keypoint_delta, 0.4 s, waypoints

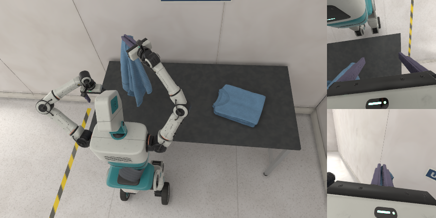R -305 963 1040, -63 10 77, 77 -2 64, 7. L -567 1379 908, 0 100 0, -99 0 11, 128. Base. Camera 2553, -8 86 51, 100 9 0

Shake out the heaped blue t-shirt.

R501462486499475501507476506 L500500500 B500500500
